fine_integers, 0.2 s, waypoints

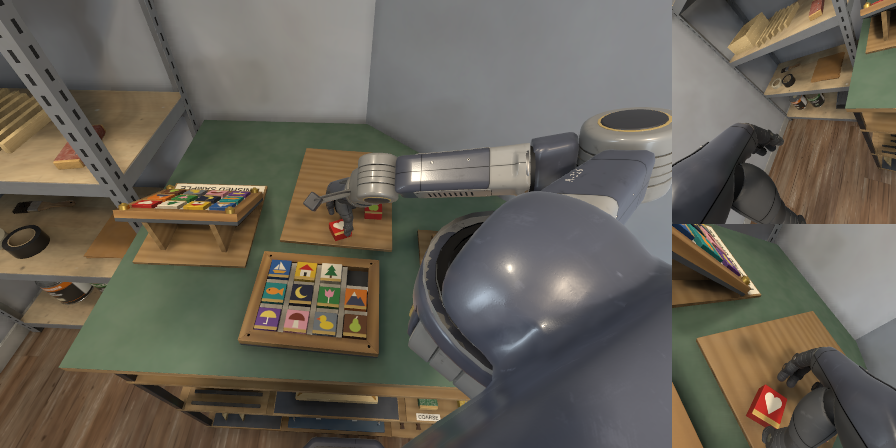R 433 -387 54, 0 -1 -100, 93 -36 0, 56, tips 15 11 125, 24 82 126, 7 83 125, -10 40 66, -21 39 59. L 373 340 204, 0 0 -100, -100 0 0, 96, tips 15 12 123, 21 -106 124, 4 -106 125, -13 -107 122, -28 -104 102. Base. Head -43 49. Camera 89 -54 589, 48 -45 -76, -68 -73 0
43259,-38663,5350,25869,17776,-82,5642,1460,1097,12453,2411,8216,12573,665,8263,12540,-1025,4013,6575,-2120,3935,5932,37337,34033,20440,22200,-22193,-17,9600,1509,1205,12307,2107,-10568,12423,401,-10621,12530,-1250,-10689,12154,-2810,-10438,10221,0,0,0,-7469,8546

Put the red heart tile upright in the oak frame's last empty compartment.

43306,-38533,3590,25911,17726,-40,4617,1459,1597,12453,2411,7716,12573,665,7763,12540,-1032,4002,6579,-2147,3936,5866,37283,34073,20426,22204,-22195,2,9600,1509,1204,12307,2107,-10568,12423,401,-10621,12530,-1250,-10689,12154,-2810,-10438,10222,-35,-18,-3,-7445,8551
